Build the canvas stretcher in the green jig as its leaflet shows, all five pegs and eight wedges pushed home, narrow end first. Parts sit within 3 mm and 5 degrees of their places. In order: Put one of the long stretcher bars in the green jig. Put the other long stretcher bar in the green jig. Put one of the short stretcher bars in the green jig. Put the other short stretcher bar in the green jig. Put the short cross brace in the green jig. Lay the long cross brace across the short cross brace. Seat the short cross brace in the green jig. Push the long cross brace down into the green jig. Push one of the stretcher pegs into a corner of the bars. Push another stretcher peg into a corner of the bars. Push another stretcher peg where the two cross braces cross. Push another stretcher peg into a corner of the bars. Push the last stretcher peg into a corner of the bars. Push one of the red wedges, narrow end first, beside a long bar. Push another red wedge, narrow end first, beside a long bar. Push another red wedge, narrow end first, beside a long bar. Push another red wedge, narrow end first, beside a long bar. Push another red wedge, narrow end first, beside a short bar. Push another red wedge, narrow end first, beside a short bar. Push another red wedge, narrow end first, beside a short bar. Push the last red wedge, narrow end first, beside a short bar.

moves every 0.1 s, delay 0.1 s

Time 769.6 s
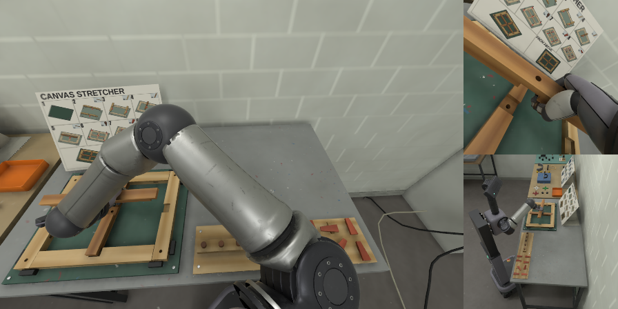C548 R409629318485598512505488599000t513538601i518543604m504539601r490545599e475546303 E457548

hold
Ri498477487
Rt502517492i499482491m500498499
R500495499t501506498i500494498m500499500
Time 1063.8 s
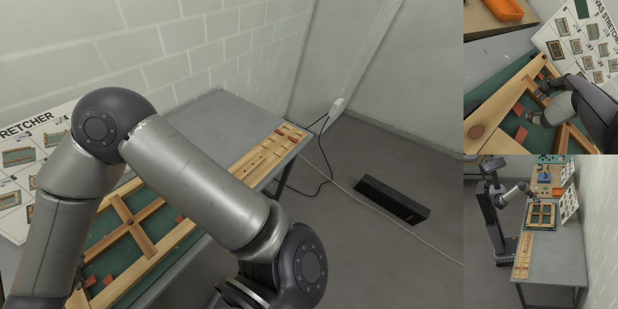C548 R408629272498600497431500573031t512517604i521561606m505561605r491534556e466534295 E444548

R536500555500537500500e517496522
R543499565500542500500e522495525
R548499570501544499500e526495528
R552500571501543499500e530495529
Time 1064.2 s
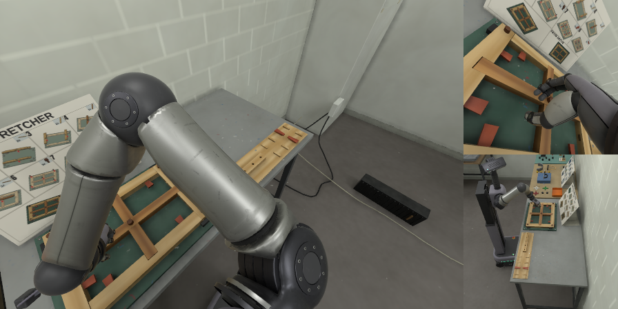C548 R418629288497600498462501592031t512517604i521561606m505561605r491534556e470533300 E444548

R555500569501541499500e534496530
R558500568501539499500e539496531
R560500566500535499500e543497530
R562499565500532499500e547498529
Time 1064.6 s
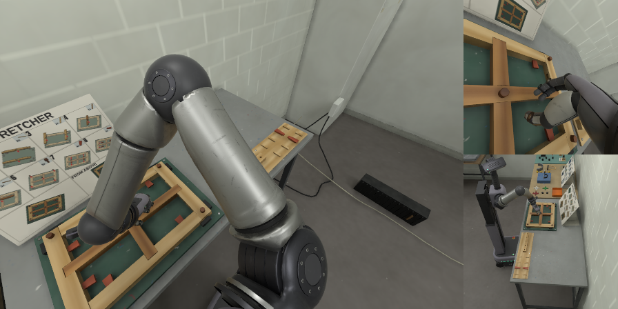C548 R437629313497600500510500599031t512517604i521561606m505561605r491534556e484531312 E444548

R564500562500529499500e552499527
R565500560500526499500e555501524
R567500557500523499500e558502520
R569499556500521499500e561503516
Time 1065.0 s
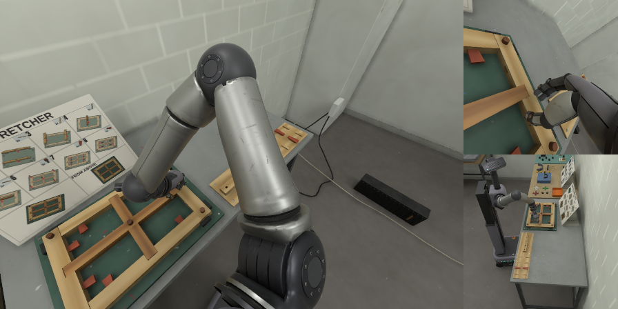C548 R458629333497600500539501592031t512517604i521561606m505561605r491534556e501531321 E444548

R570499554500518499500e562504511
R572500552500516499500e562504506
R573500550501513499500e559504500
R573501548501511499500e547497492
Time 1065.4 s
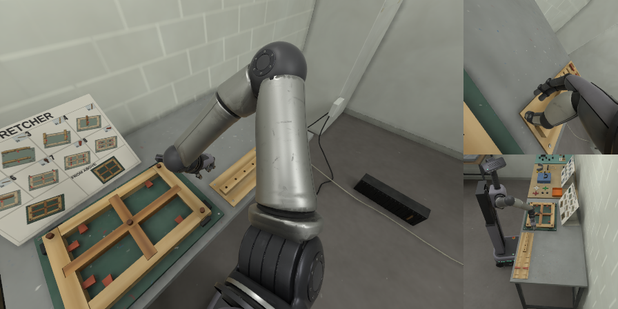C548 R480629351498600500556501583031t512517604i521561606m505561605r491534556e521532323 E444548

R574501547500509499500e525485484
R575500547500508499500e502476480
R577498546500507499500e485475481
R578497546501506499500e475481486
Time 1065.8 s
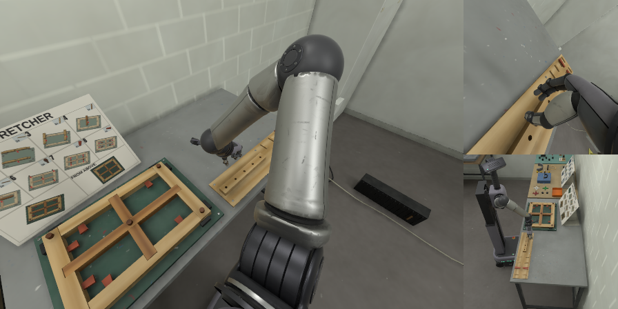C548 R504630365498600499563502577031t512517604i521561606m505561605r491534556e526527318 E444548

R578496545501505499500e471490494
R578496544501504499500e472501503
R578495543501503499500e484510510
R578496543502503499500e503517515
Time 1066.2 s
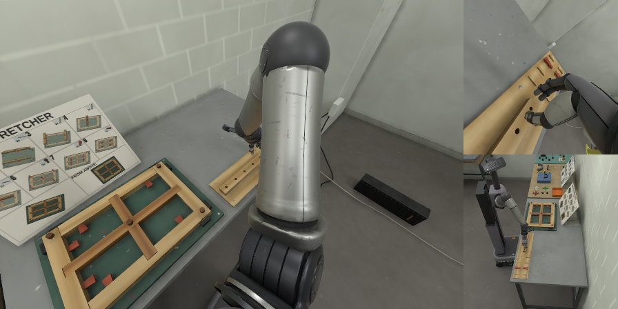C548 R526630378499600499567502574031t512517604i521561606m505561605r491534556e519525317 E444548

R579496542e523522517
R579497541501502499500e536526517
R577498538e543530515
R572499535e544532512
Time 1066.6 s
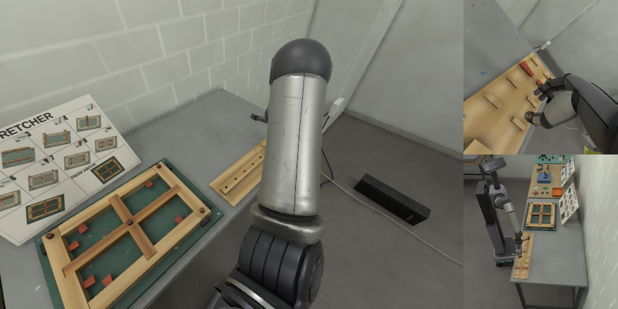C548 R553629393499600500569501572031t512517604i521561606m505561605r491534556e528533323 E444548

R558503527e536531510
R543507519e525528509
R526512511e512524509
R514515506e502520510
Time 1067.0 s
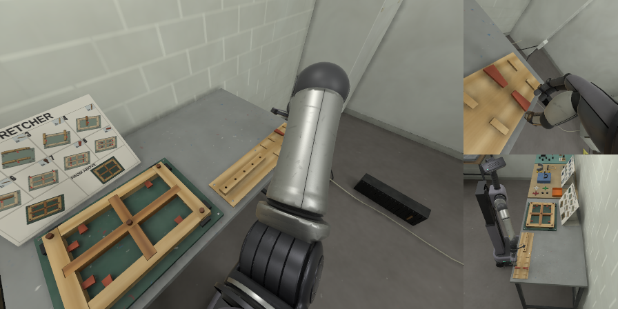C548 R569631401499600500569501572031t512517604i521561606m505561605r491534556e537542325 E444548

R506513503e498514507
Re498508504
hold
hold
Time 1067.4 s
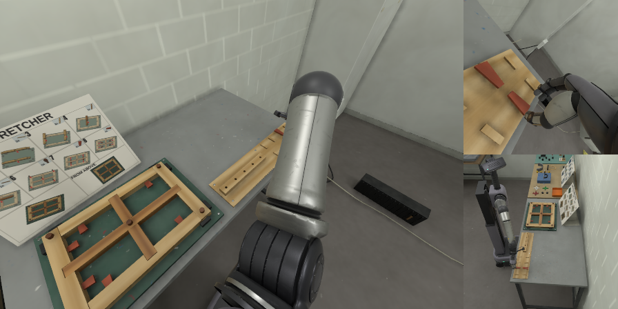C548 R571634402500600500569500572031t512517604i521561606m505561605r491534556e537545327 E444548

hold
R499499499500501500500
hold
R499504499
R498512499
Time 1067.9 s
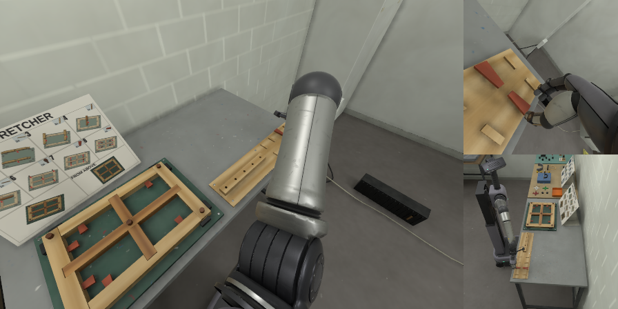C548 R571635402500600500570500572031t512517604i521561606m505561605r491534556e536545327 E444548

R498519498500500499500
R499521499
R499518499
hold
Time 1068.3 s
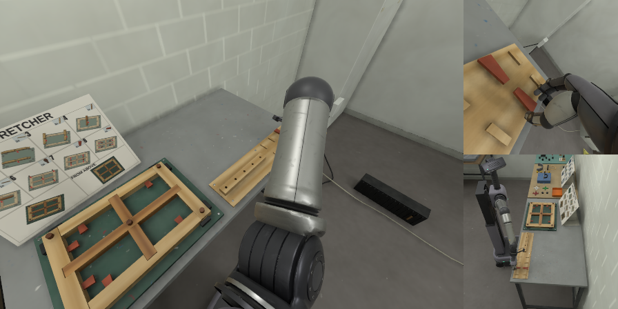C548 R571641402500600500570500572031t512517604i521561606m505561605r491534556e535549330 E444548

hold
hold
hold
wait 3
R499499498
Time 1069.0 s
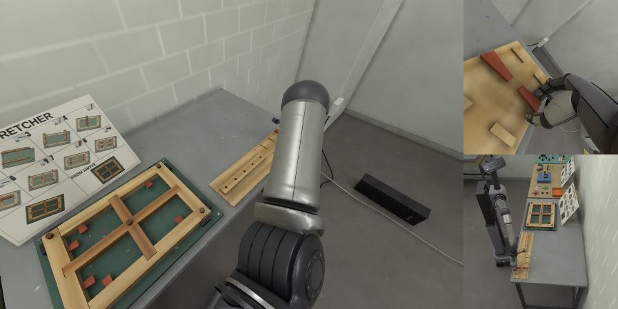C548 R571642401500600500570500572031t512517604i521561606m505561605r491534556e534550330 E444548

hold
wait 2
Rt500503500i499493499m500496500
Rt500504500m500495500
Ri500493500m500495500
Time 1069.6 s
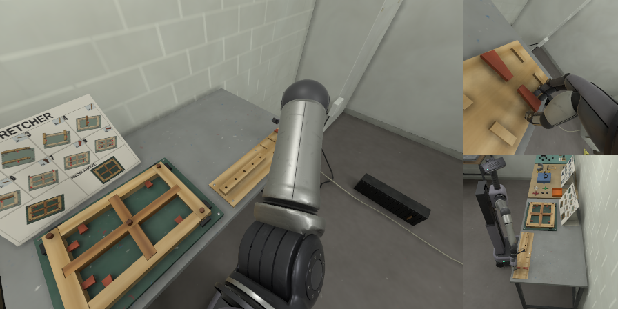C548 R571642401500600500570500572027t512519604i520558605m505559605r491534556e534550330 E444548

Rt500503500i500495500m500495500
Rt500503500i500495500m500495500
Ri500494500m500495500
Rt500499500i500495500m500494500
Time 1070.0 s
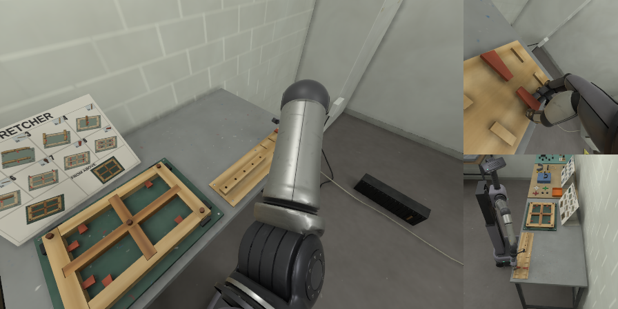C548 R571642401500600500570500572018t512522604i520552606m505553606r491534556e534550330 E444548

Rt501503499i500499499m500499499
Rt501509498i499498498m500498498r500500498
R499499499t501511498
Ri499497499m500497499r500500497
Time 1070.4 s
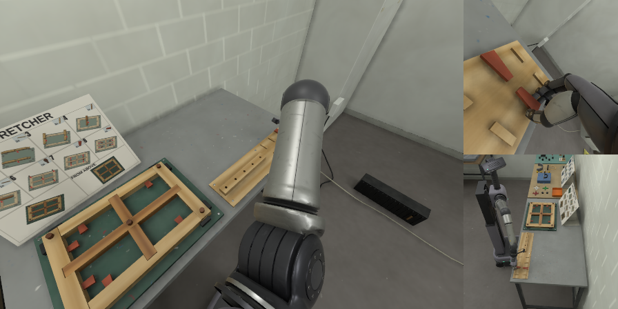C548 R571642401500600500570500572017t513522604i520551605m506553605r491534554e534550330 E444548

Ri499496499m500496499
Ri499495499r500500498
R499498500r500500498
R499494500
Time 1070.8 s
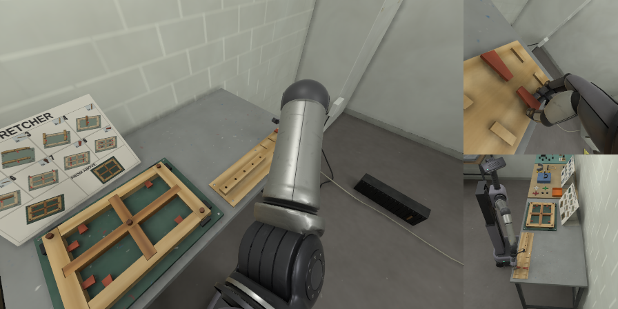C548 R571642401500600500570500572016t513523604i520551605m506553605r491534552e534550330 E444548

R499488499r500500498
R499478499
R499470499t500508498m499496498r500501498
R500466499
